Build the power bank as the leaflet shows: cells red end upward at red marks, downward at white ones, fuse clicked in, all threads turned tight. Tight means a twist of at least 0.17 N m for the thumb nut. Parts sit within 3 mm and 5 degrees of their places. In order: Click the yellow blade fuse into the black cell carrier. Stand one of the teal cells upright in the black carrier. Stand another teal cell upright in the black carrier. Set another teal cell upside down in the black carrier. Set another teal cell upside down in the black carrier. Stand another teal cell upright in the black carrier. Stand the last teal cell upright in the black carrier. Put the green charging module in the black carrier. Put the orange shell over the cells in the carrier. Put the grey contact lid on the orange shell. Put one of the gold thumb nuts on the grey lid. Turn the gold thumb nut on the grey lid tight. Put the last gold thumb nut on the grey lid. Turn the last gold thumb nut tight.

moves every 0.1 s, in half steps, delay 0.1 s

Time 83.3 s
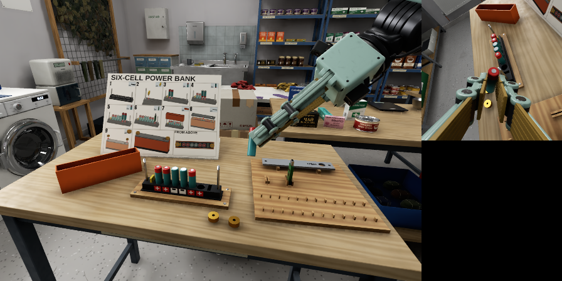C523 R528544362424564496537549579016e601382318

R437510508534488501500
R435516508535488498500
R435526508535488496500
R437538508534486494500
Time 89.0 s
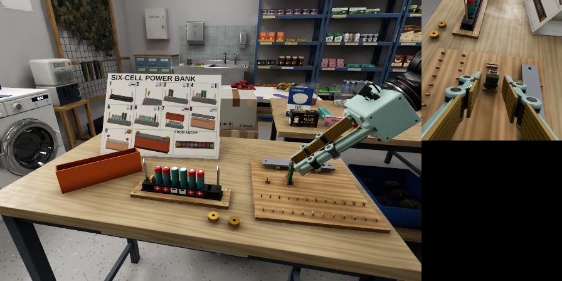C523 R560572379431571511516501599039e619401333

R488512502
R496506501
hold
hold
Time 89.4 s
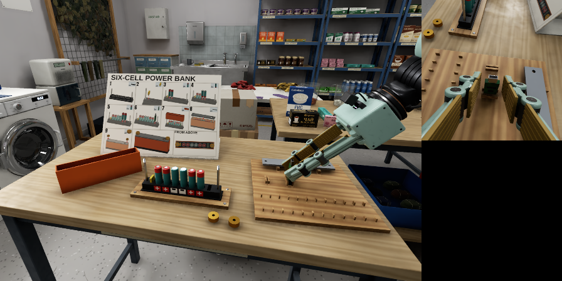C523 R558575379431571511516500599040e618402334

R500500500500500500478
hold
hold
hold
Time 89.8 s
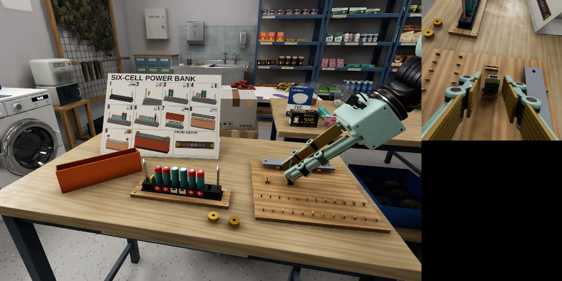C523 R558575379431571511516500599035e617402334

hold
hold
hold
hold
R500466500
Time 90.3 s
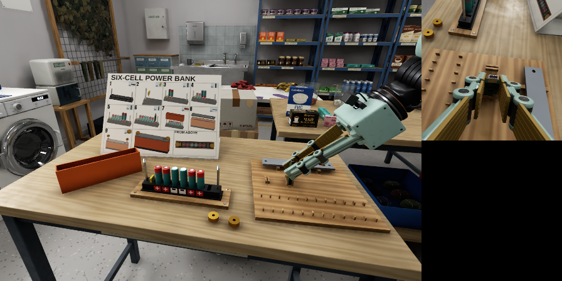C523 R558575379431571511516500599023e617402334

R493434498
R469420490502500499500
R440428485504500501500
R419436480504500501500
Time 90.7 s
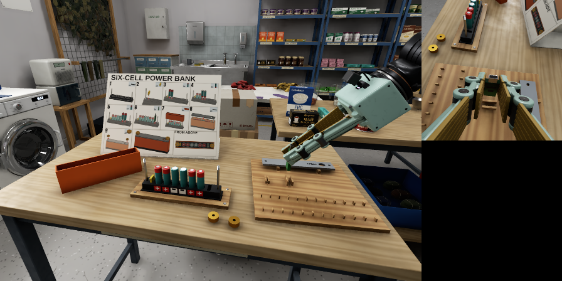C523 R553561378431571513517499599023e616392327

R411446477
R405458477501502502500
R402466476
R400474474501502504500
